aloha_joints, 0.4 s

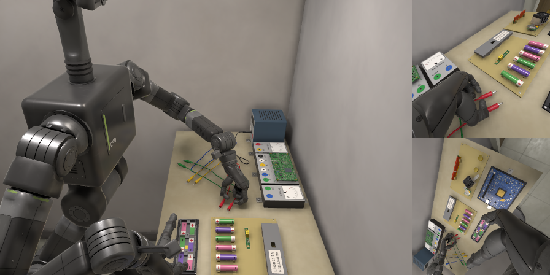R joints -11 49 30 133 91 -95 120, 302 -264 251, 19 94 -29, 23 -33 -92, 96, tips 15 -12 123, 21 106 124, 4 106 125, -13 107 122, -28 104 102. L joints 24 48 -49 106 54 -51 33, 392 145 14, -24 -34 -91, -94 31 14, 9, tips 18 -30 106, 18 -64 108, 7 -44 74, -10 -40 66, -21 -39 59. Torso joints 374. Base. Camera 441 -748 835, -13 84 -52, 99 16 1
[0.427, 0.834, -0.852, 1.858, 0.945, -0.895, 0.581, 0.09, 0.018, -0.030, 0.106, 0.018, -0.064, 0.108, 0.007, -0.044, 0.074, -0.010, -0.040, 0.066, -0.021, -0.039, 0.059, -0.196, 0.859, 0.532, 2.322, 1.590, -1.664, 2.098, 1.00, 0.015, -0.012, 0.123, 0.021, 0.106, 0.124, 0.004, 0.106, 0.125, -0.013, 0.107, 0.122, -0.028, 0.104, 0.102, 0.374, 0.000, 0.000, 0.000]

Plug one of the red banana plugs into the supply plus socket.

[0.419, 0.815, -0.859, 1.840, 0.933, -0.879, 0.578, 0.09, 0.018, -0.030, 0.106, 0.018, -0.064, 0.108, 0.007, -0.043, 0.073, -0.010, -0.040, 0.065, -0.021, -0.040, 0.059, -0.196, 0.859, 0.532, 2.322, 1.590, -1.664, 2.098, 1.00, 0.015, -0.012, 0.123, 0.021, 0.106, 0.124, 0.004, 0.106, 0.125, -0.013, 0.107, 0.122, -0.028, 0.104, 0.102, 0.374, 0.000, 0.000, 0.000]
